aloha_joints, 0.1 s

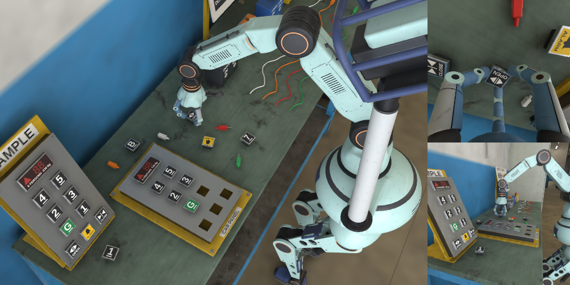R joints -13 31 91 -2 50 -73, 516 119 32, 0 0 -100, 6 100 0, 39, tips 0 -27 146, 24 13 146, -25 13 146. Torso joints 268. Base. Camera -20 957 1263, 27 -51 -81, -87 -50 2
[-0.222, 0.548, 1.587, -0.043, 0.864, -1.266, 0.27, 0.000, -0.027, 0.146, 0.024, 0.013, 0.146, -0.025, 0.013, 0.146, 0.268, 0.000, 0.000, 0.000]

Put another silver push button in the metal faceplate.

[-0.225, 0.510, 1.576, -0.041, 0.912, -1.266, 0.17, 0.000, -0.019, 0.143, 0.011, 0.007, 0.141, -0.011, 0.007, 0.141, 0.268, 0.000, 0.000, 0.000]
